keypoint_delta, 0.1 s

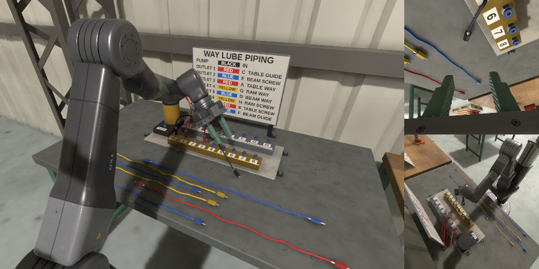R 76 410 634, 51 77 -39, 73 -15 66, 44. Base. Camera 1356, 0 53 85, 100 0 0

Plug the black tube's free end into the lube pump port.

R508529494521477484512485494 B500500500
